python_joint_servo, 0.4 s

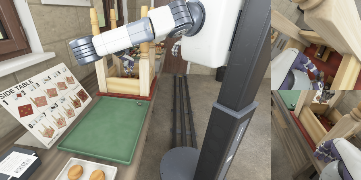R joints 30 49 -21 96 94 -91 -53, 477 -276 965, -12 7 -99, 17 98 5, 60, tips 15 9 124, 21 84 125, 4 85 126, -13 85 122, -28 87 109. L joints 56 63 -70 110 92 -55 -42, 470 214 931, 6 6 -100, -19 98 4, 4, tips 15 -33 124, 16 -61 124, 7 -44 63, -10 -43 55, -22 -42 51. Torso joints 756. Base. Camera -342 644 1284, 76 -45 -47, -52 -85 -3
right.servo_j([0.522, 0.861, -0.359, 1.671, 1.635, -1.591, -0.926])
right.gripper.move(0.060)
right.move_thumb(0.015, 0.009, 0.124)
right.move_index(0.021, 0.084, 0.125)
right.move_middle(0.004, 0.085, 0.126)
right.move_ring(-0.013, 0.085, 0.122)
right.move_little(-0.028, 0.087, 0.109)
left.servo_j([0.976, 1.100, -1.224, 1.919, 1.597, -0.961, -0.736])
left.gripper.move(0.004)
left.move_thumb(0.015, -0.033, 0.124)
left.move_index(0.016, -0.061, 0.124)
left.move_middle(0.007, -0.044, 0.063)
left.move_ring(-0.010, -0.043, 0.055)
left.move_little(-0.022, -0.042, 0.051)
torso.move(0.756)
base.move(0.000, 0.000, 0.000)

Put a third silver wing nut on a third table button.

right.servo_j([0.523, 0.861, -0.359, 1.670, 1.636, -1.592, -0.926])
right.move_middle(0.004, 0.084, 0.126)
right.move_ring(-0.013, 0.086, 0.122)
left.servo_j([0.982, 0.776, -1.267, 1.609, 1.682, -1.031, -1.035])
left.gripper.move(0.000)
left.move_thumb(0.015, -0.042, 0.122)
left.move_index(0.017, -0.052, 0.122)
left.move_middle(0.007, -0.045, 0.063)
left.move_little(-0.021, -0.041, 0.051)
